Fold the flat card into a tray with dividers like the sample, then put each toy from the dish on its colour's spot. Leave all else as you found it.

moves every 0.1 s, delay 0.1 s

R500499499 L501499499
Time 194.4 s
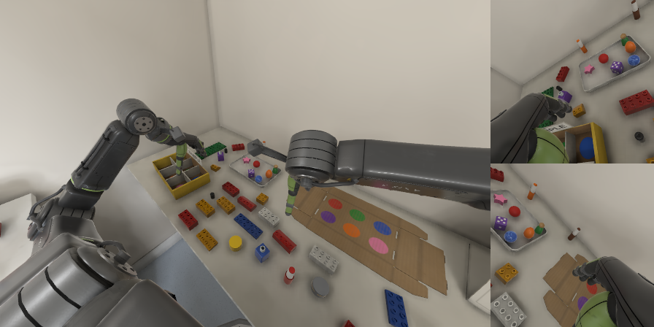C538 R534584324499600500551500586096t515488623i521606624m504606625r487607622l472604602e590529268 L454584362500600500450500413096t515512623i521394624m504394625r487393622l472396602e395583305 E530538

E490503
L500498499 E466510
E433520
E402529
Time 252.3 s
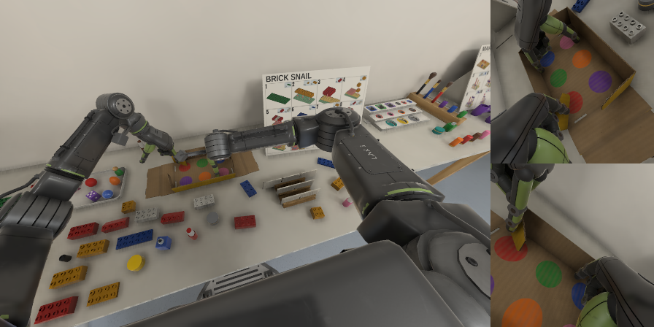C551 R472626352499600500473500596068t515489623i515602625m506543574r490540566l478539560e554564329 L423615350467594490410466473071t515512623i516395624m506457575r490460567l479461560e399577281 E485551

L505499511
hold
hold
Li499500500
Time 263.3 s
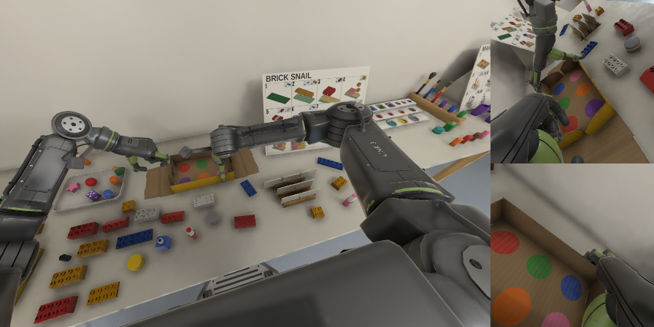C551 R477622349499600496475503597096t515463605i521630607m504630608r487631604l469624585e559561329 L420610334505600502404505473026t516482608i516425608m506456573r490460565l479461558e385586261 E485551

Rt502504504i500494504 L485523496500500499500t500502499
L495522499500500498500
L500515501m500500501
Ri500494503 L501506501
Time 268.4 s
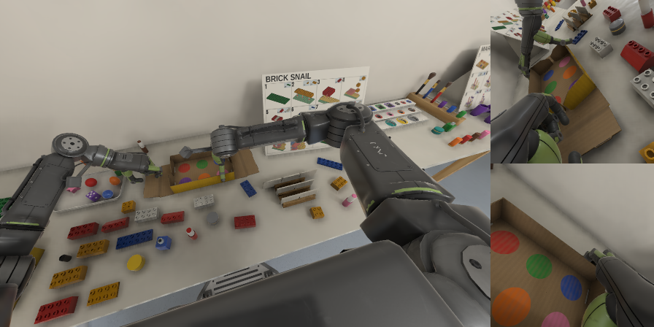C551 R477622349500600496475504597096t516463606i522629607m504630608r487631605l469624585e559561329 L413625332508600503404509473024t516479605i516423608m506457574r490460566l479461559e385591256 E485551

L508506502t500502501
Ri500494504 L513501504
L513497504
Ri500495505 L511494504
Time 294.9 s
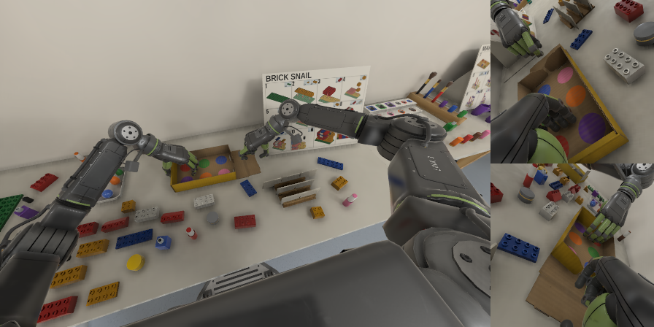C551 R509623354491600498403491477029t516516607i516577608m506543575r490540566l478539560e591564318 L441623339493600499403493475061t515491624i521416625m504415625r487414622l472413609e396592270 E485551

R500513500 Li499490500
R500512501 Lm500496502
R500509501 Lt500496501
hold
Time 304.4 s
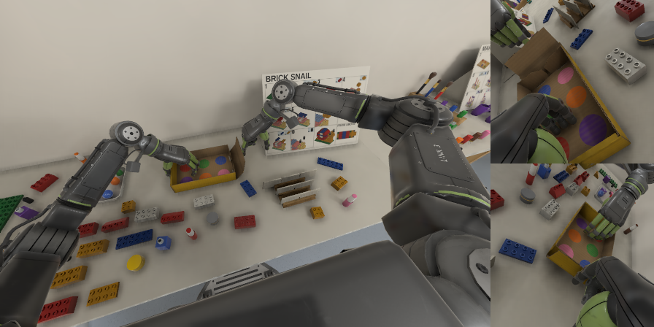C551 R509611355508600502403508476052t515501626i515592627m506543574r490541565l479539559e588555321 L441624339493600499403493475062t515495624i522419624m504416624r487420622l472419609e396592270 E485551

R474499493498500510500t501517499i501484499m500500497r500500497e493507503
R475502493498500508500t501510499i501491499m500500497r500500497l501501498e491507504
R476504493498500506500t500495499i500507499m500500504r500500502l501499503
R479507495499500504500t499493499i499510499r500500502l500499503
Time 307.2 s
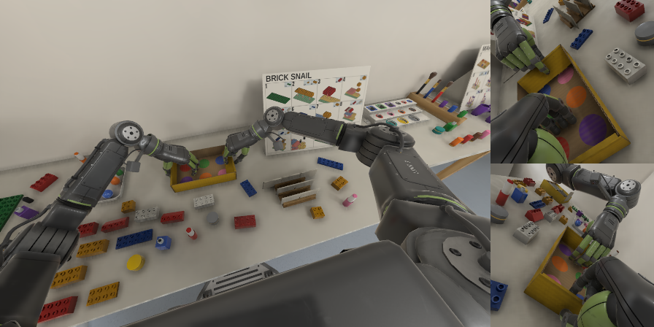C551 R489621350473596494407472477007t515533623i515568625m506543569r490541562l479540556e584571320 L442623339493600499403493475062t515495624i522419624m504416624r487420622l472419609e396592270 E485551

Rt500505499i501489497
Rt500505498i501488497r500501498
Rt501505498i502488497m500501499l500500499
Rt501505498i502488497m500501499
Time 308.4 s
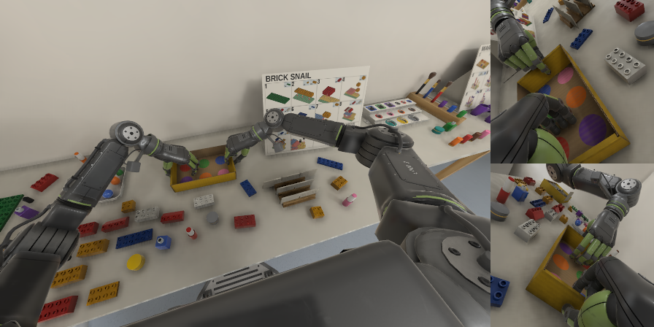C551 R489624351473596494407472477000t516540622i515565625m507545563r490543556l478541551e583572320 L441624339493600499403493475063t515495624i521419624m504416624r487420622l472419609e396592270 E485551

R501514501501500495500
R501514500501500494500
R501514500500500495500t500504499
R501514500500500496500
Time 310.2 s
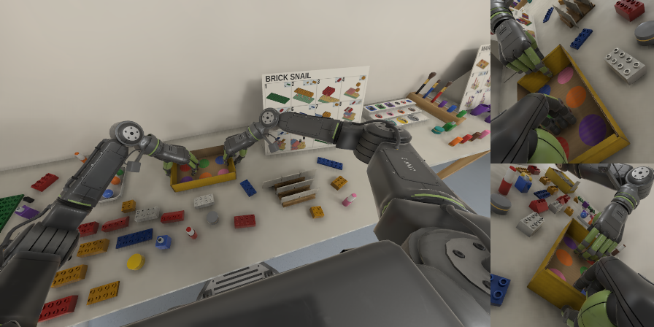C551 R489624351481598497405481477002t516538622i515565625m507545560r490543556l478541551e581570322 L441624340493600499404493475063t515495624i521419624m504416624r487420622l472419609e396592271 E485551

R502522500499500494500
R502522500
hold
hold
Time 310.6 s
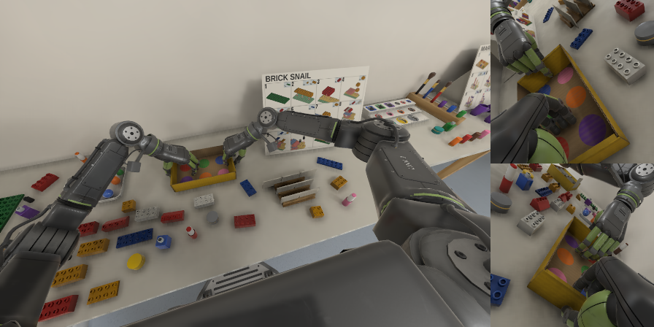C551 R489624351483599498404483477002t516538623i515564625m507545559r490543556l478541551e580569323 L441624340493600499404493475063t515495624i521419624m504416624r487420622l472419609e396592271 E485551

R502523500499500496500
R502525500499500495500
R502525500499500494500
R502525500499500494500
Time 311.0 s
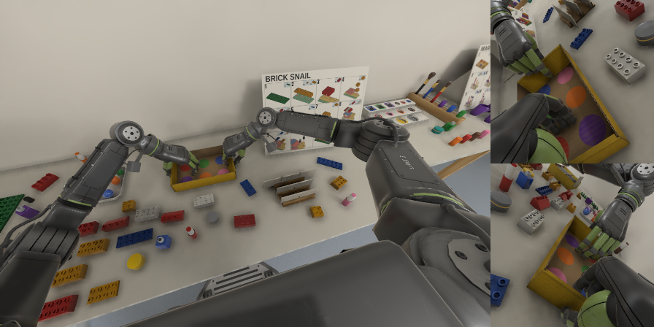C551 R488624352485599499404485477003t516537623i515564625m507545559r490543556l478541551e580569324 L441624340493600499404493475063t515495624i521419624m504416624r487420622l472419609e396592271 E485551

hold
hold
R504524500
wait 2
R505511500497499501500t501513496i503483495e503503498
R506500500496499505500t501515494i503481493
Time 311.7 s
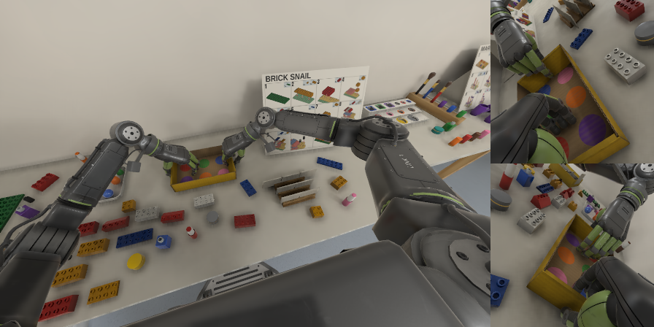C551 R488624352486599500404487477003t516536623i515563625m507545559r490543556l478541551e579568324 L441624340493600499404493475063t515495624i521419624m504415624r487420622l472419609e396592271 E485551

R505494501495500508500i504479492
R504490501496500510500
R503489501t502515494i504478492
Ri503481493 Lt500499500
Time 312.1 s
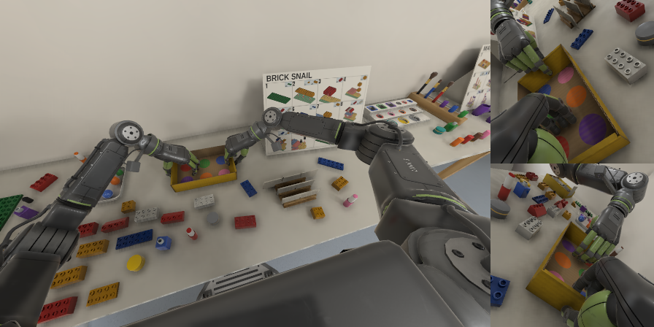C551 R490622350475597494406475477001t516538622i516562625m507545563r490543556l478541551e583570320 L442623339493600499403493475063t515494624i522418624m504415624r487420622l472419609e396592270 E485551

hold
Rt502516494i502483494
R500497499500500501500 Lt500498500i499498501m500500501r500494500l500494500
hold
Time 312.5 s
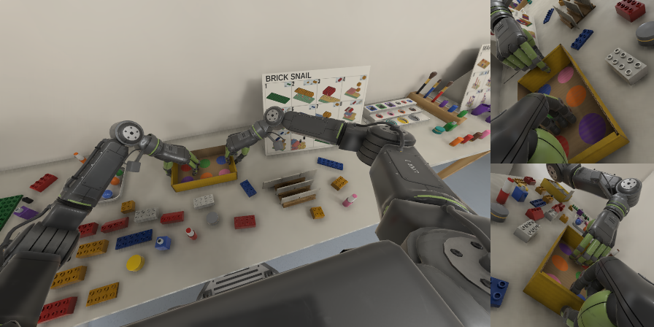C551 R490621350474596494406473477000t516538623i517560625m506545563r490543556l478541551e583570320 L442623339493600499403493475063t515494624i522417624m504415624r487420622l472419609e396592270 E485551

Rt502518493i502482493
Li500500501m500501501r500506499l500506500
hold
hold
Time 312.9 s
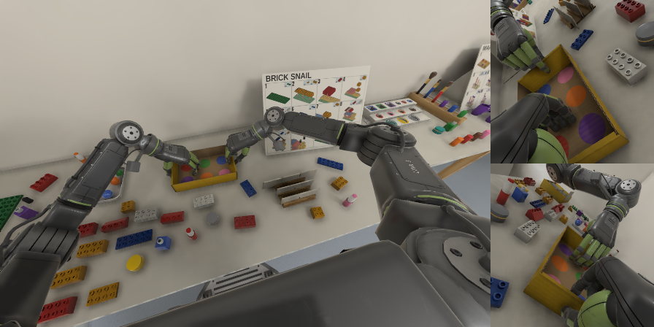C551 R490621350473596494407472477000t516538623i516560625m507545563r490543556l478541551e584571320 L442623339493600499403493475062t515493624i521417625m504414624r487416622l472414609e396592270 E485551

R499497500 Lr500502500
R499496499
hold
R499496500 Lm500501501
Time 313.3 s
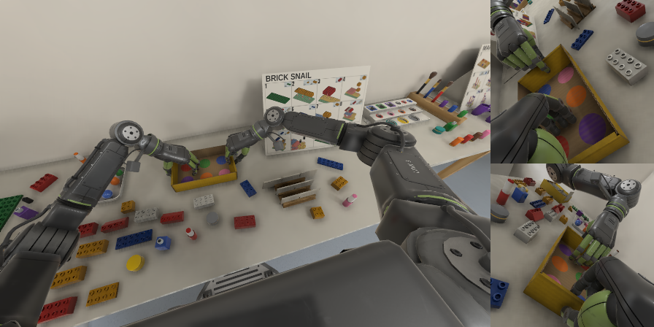C551 R490621350473596494407473477000t515537623i516560625m507545563r490543556l478541551e584571320 L442623339494600499403493475062t515493624i521417625m504415625r487422621l472420609e396592270 E485551

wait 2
R499501499t503517494i503484494
R499506499t503515495i502486495
R499508499t503514495i502488496
R499511499t502512496i501489497
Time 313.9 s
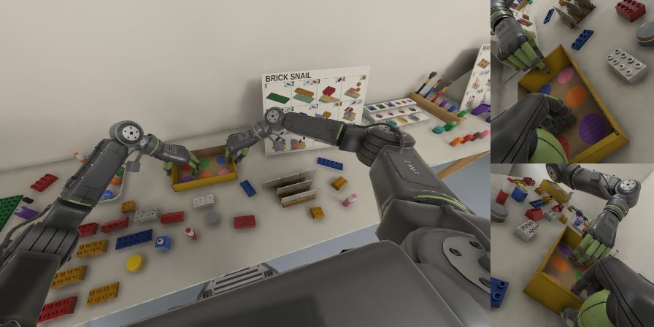C551 R489622350473596494407472477000t516537623i516560625m507545563r490543556l478541551e583571320 L442623339493600499403493475062t515493624i521418625m504415625r487422621l472420609e396592270 E485551

R499514499500500498500
R499516499500500497500t502511497i502489497
R498517499500500495500t500509497i502487496
R498517498500500494500
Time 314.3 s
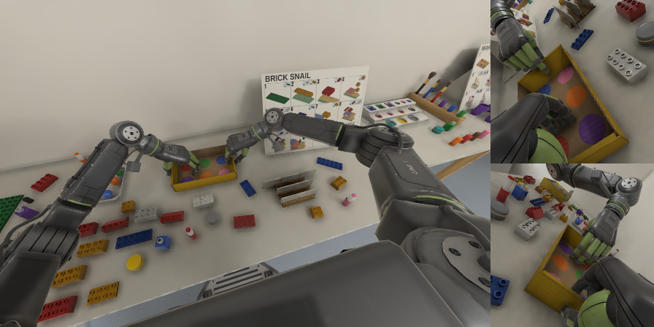C551 R489623351474596495406473477001t516538623i515562625m507545563r490543556l478541551e583572320 L441623340493600499403493475062t515493624i521418625m504415625r487422621l472420609e395592270 E485551

R498514498500500495500
R499514498500500496500
R499514498500499497500
hold
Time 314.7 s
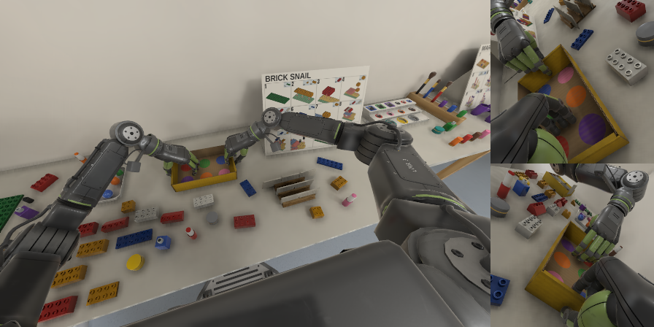C551 R489623351478597496405477478001t516537623i515561625m507545563r490543556l478541551e582570321 L441623340493600499403493475062t515493624i521418625m504415625r487422621l472420609e395592270 E485551

hold
R499516498500500497500
R499518498500500496500
R499517498500499495500
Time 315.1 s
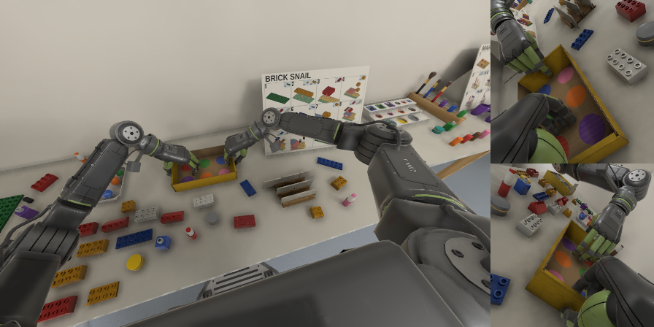C551 R489624351479598497405479477002t516536623i515561625m507545563r490543556l478541551e581570321 L441623340493600499403493475062t515493624i521418625m504415625r487422621l472420609e395592270 E485551

hold
R500516498499500497500
hold
hold
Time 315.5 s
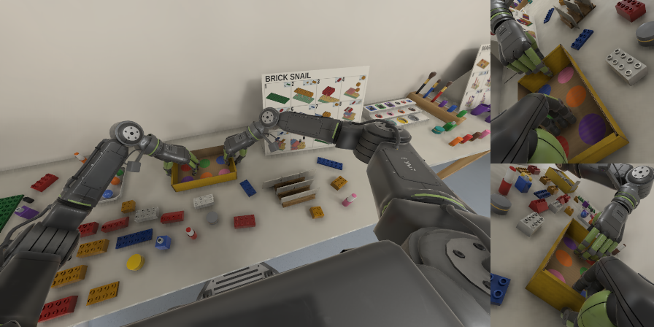C551 R489624351481598497405481477002t516536623i515561625m507545562r490543556l478541551e581570322 L442623340493600499403493475062t515493624i521418625m504415625r487422621l472420609e395592270 E485551

R500518498499499496500
R500520498e494502502
R500521498500500495500t501510497i502488496
R500520498500500495500
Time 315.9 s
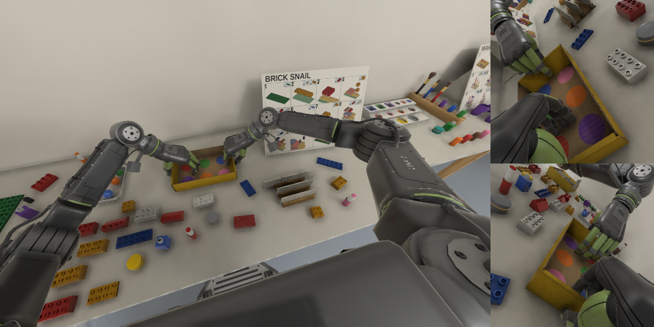C551 R489624351483598497404482477003t516536623i515561625m507546561r490543556l478541551e580569323 L441623340493600499403493475062t515493624i521417625m504415625r487422621l472420609e395592271 E485551

hold
hold
hold
R501522498499499496500
R501524498499499495500
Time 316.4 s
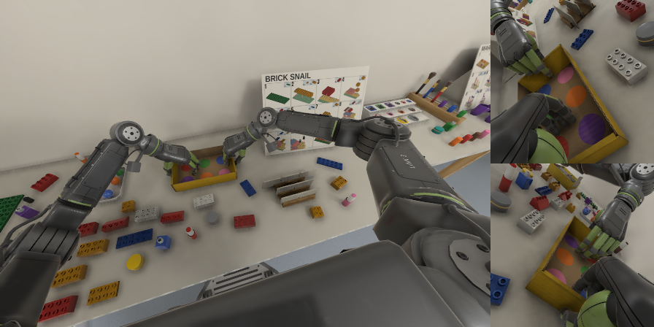C551 R489624351484599498404484477003t516535623i516561625m507546561r490543556l478541551e580568323 L441623340493600499403493475062t515493624i521417625m504415625r487422621l472420609e395592271 E485551

R501524498499499495500
R501524498499500495500
hold
hold
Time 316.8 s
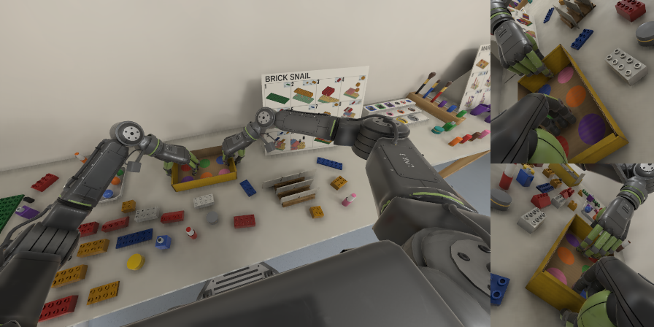C551 R488625351487599499403487477004t516534623i516560624m507546560r490543556l478541551e579567324 L441624340493600500404493475062t515493624i521417625m503415625r487422621l472420609e395592271 E485551

hold
R502525498
R502526498
R502527498498499496500
R502527498498499495500
hold
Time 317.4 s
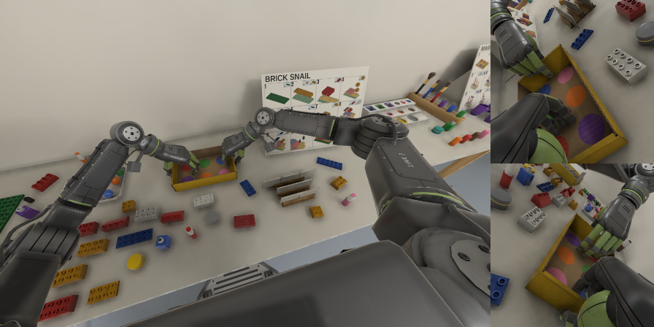C551 R488625352488599500403488477004t516533624i516560624m507545559r490543556l478541551e578567324 L441624340493600500404493475062t515493624i521417625m503415625r487422621l472420609e395592271 E485551

hold
hold
R504510498497499502500t501519494i503484494
R505496499495499508500t501521493i503482493
R504491499495500510500i503481493
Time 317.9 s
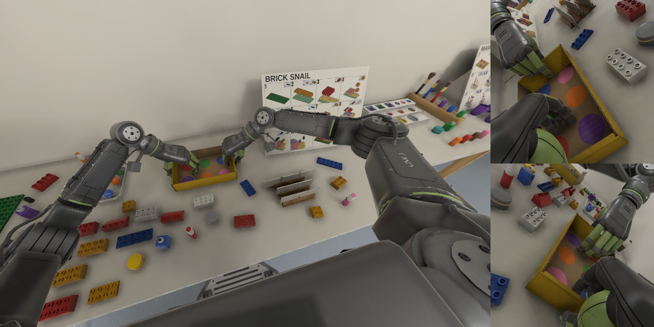C551 R489624351487599499404487477004t516534624i516561625m507546560r490543556l478541551e579567324 L442623340493600499403493475062t515493624i521417625m504415625r487422621l472420609e396592271 E485551

R503488499496500510500t502520493
R502489499498500507500
R501494499t502519493
hold
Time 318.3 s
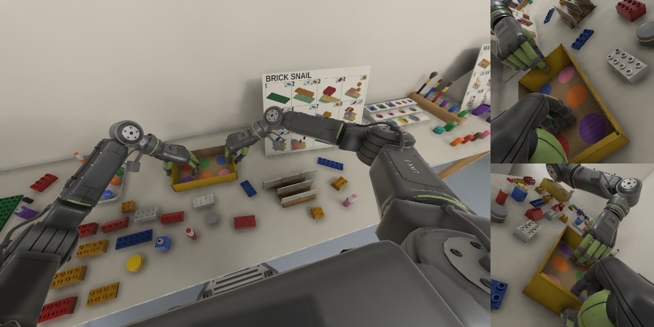C551 R489621350474596494406473478000t516536624i516558624m507545563r490543556l478541551e583571320 L442623339493600499403493475061t515493624i521417625m504417625r487422621l472420609e396592270 E485551

R499498500
hold
hold
R500502499t502517494i503485495
R500507499t502514495i502489496e499502500
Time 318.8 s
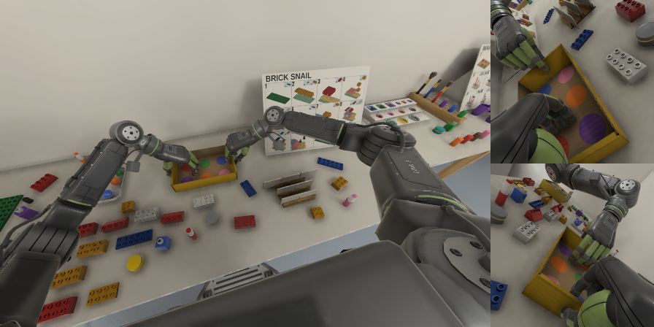C551 R490621350473596494406473478000t515536624i516558624m507545563r490543556l478541551e584571320 L442623339493600499403493475061t515493624i522417625m504417625r487422621l472420609e396592270 E485551

R500510499t502511496i502491497e499502500
R499513499t501509497i501492497e498504500
R499516499500500498500t501507498i501493498
R499517499500499497500t500506499i500493498
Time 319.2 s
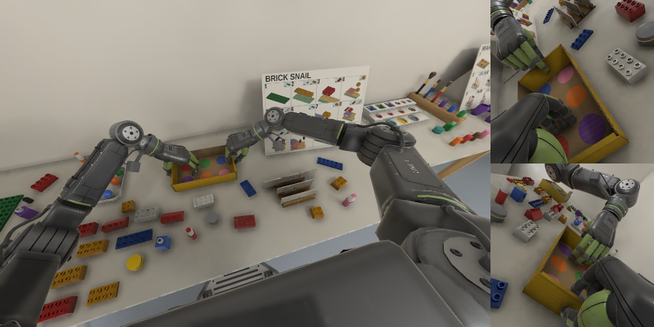C551 R489622351472596494407472478000t516537623i517559625m507545563r490543556l478541551e583571320 L441623339493600499403493475061t515493624i521418625m504417625r487422621l472420609e395592270 E485551

R499515498500499496500t500505499
R499512498500500495500i501492498
R499512498500500495500i501493498
R499512498500499496500
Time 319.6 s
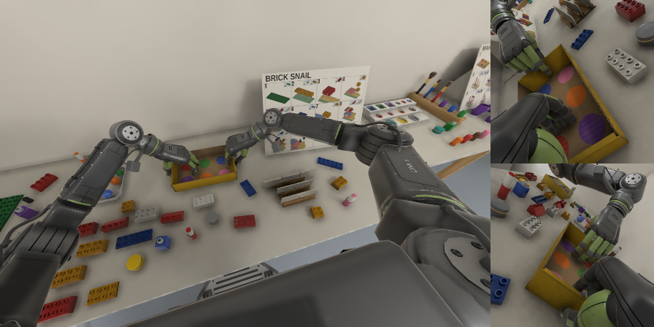C551 R489623351476597495406476478001t516537624i516560625m507545562r490543556l478541551e582570321 L441623339493600499403493475061t515493624i521417625m504417625r487422621l472420609e396592270 E485551

R499512498500499497500t500505499
hold
Rm500499502
Ri501494498
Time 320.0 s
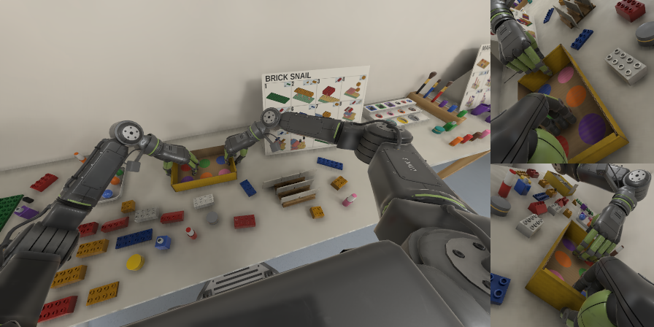C551 R489624351478598496405478477002t516536624i516560625m507545561r490543556l478541551e582570322 L441623339493600499403493475061t515493624i521418625m504417625r487422621l472420609e396592270 E485551

R500512498499500498500
R500514498499500497500
R500516498500500496500
R500517498500499496500
R500517498499499496500
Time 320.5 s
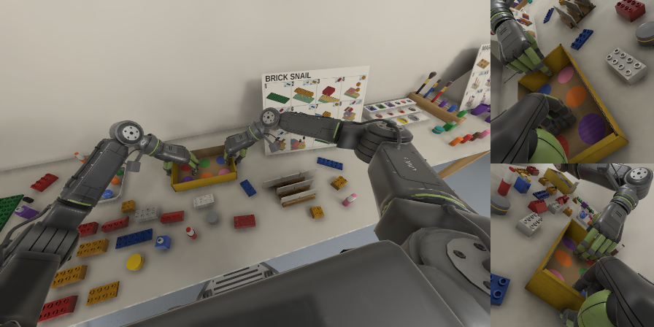C551 R489624351480598497405480477002t516535624i516560625m507545561r490543556l478541551e581569322 L441623340493600499403493475061t515493624i521417625m504417625r487422621l472420609e395592271 E485551

hold
hold
hold
R500519498499500496500
R500521498
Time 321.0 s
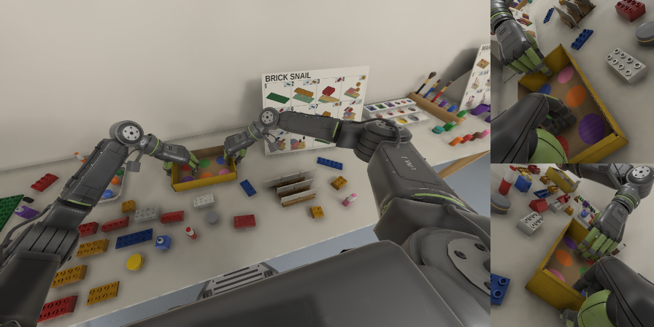C551 R489624351481598497405481477002t516535624i516560624m507545560r490543556l478541551e581569322 L441623340493600499403493475061t515493624i521417625m504417625r487422621l472420609e395592271 E485551

R500521498499499496500
R500521498499499495500
hold
R501520498
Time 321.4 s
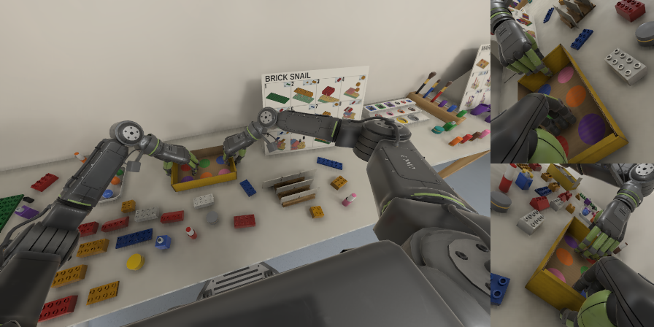C551 R488624351484599499404484477002t516535624i516560624m507545559r490543556l478541551e580568323 L441623340493600499404493475061t515493624i521417625m504417625r487422621l472420609e395592271 E485551

hold
hold
R501522498498499496500
R501524498
R501525498499500495500
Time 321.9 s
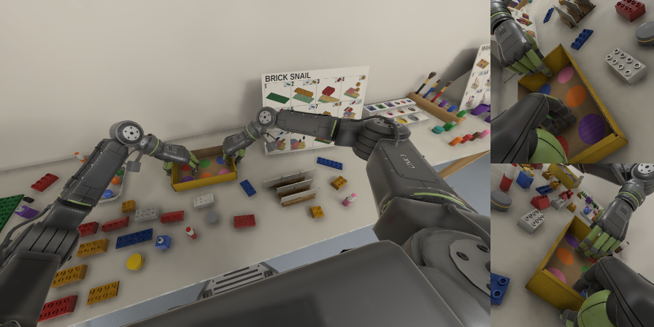C551 R488624351485599499404485477003t516534624i516560624m507545558r490543556l478541551e579568323 L441623340493600499404493475061t515493624i521417625m504417625r487422621l472420609e395592271 E485551

R501525498499500495500
hold
hold
hold
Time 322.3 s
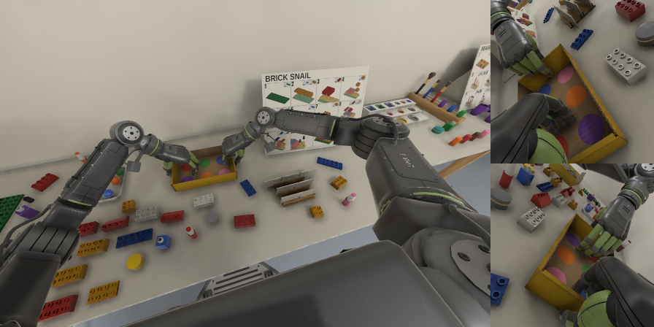C551 R488624352487599500403488477003t516533625i516559624m507544558r490543556l478541551e579567324 L441623340493600499404493475061t515493624i521417625m504417625r487422621l472420609e395592271 E485551

R503513498497499500500t500514495i501490497m500500507r500500501l501500501
R504503498496499502500t501522491i503482493
R505497499496499504500t502525490i504478491m500500505
R504493499497500506500i504477490r500500499l500500499e508502496
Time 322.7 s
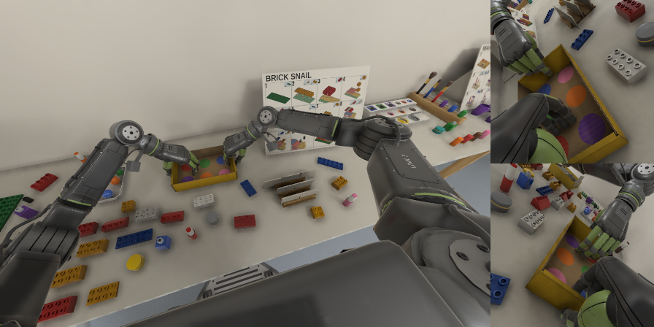C551 R489623350485599498404484477001t515536624i516560625m507544561r490543557l479541552e580567322 L442623339493600499403493475061t515493624i521417625m504417625r487422621l472420609e396592270 E485551

R503490499497500507500t503522491i505476489m500500501e508501496
R503489499498500507500
R502491500498500505500t502522491i501480491
R501493500499500503500
